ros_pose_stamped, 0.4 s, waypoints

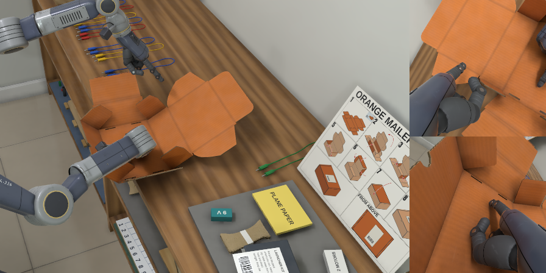R 596 29 781, 2 7 -100, 24 97 8, 0, tips 36 77 82, 26 143 97, 5 41 65, -9 37 58, -21 37 55. L 657 236 956, -22 12 -97, -84 48 26, 0, tips 42 -82 82, 27 -145 95, 6 -40 64, -10 -38 59, -22 -37 55. Base. Camera 272 -1129 1925, 33 68 -65, 92 -40 4
right_pose: {position: {x: 0.5963, y: 0.0292, z: 0.7806}, orientation: {x: 0.122, y: 0.992, z: 0.037, w: 0.007}}
right_gripper: {position: 0.0000}
right_thumb: {thumb_x: 0.0356, thumb_y: 0.0771, thumb_z: 0.0819}
right_index: {index_x: 0.0262, index_y: 0.1435, index_z: 0.0968}
right_middle: {middle_x: 0.0053, middle_y: 0.0408, middle_z: 0.0655}
right_ring: {ring_x: -0.0095, ring_y: 0.0374, ring_z: 0.0584}
right_little: {little_x: -0.0209, little_y: 0.0374, little_z: 0.0546}
left_pose: {position: {x: 0.6567, y: 0.2355, z: 0.9560}, orientation: {x: 0.496, y: -0.859, z: -0.110, w: 0.067}}
left_gripper: {position: 0.0000}
left_thumb: {thumb_x: 0.0416, thumb_y: -0.0817, thumb_z: 0.0822}
left_index: {index_x: 0.0267, index_y: -0.1453, index_z: 0.0950}
left_middle: {middle_x: 0.0055, middle_y: -0.0402, middle_z: 0.0642}
left_ring: {ring_x: -0.0097, ring_y: -0.0379, ring_z: 0.0588}
left_little: {little_x: -0.0215, little_y: -0.0371, little_z: 0.0547}
base: {forward: 0.0000, left: 0.0000, turn_left: 0.000}

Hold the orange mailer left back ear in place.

right_pose: {position: {x: 0.5942, y: 0.0271, z: 0.7694}, orientation: {x: 0.124, y: 0.992, z: 0.027, w: 0.003}}
right_gripper: {position: 0.0021}
right_thumb: {thumb_x: 0.0364, thumb_y: 0.0742, thumb_z: 0.0867}
right_index: {index_x: 0.0265, index_y: 0.1430, index_z: 0.0974}
right_middle: {middle_x: 0.0054, middle_y: 0.0419, middle_z: 0.0674}
right_ring: {ring_x: -0.0095, ring_y: 0.0368, ring_z: 0.0590}
right_little: {little_x: -0.0204, little_y: 0.0372, little_z: 0.0553}
left_pose: {position: {x: 0.6872, y: 0.2226, z: 0.9465}, orientation: {x: 0.492, y: -0.859, z: -0.121, w: 0.069}}
left_thumb: {thumb_x: 0.0414, thumb_y: -0.0820, thumb_z: 0.0817}
left_index: {index_x: 0.0266, index_y: -0.1454, index_z: 0.0952}
left_middle: {middle_x: 0.0050, middle_y: -0.0407, middle_z: 0.0643}
left_ring: {ring_x: -0.0095, ring_y: -0.0378, ring_z: 0.0589}
left_little: {little_x: -0.0213, little_y: -0.0371, little_z: 0.0546}
base: {forward: 0.0003, left: -0.0005, turn_left: 0.001}
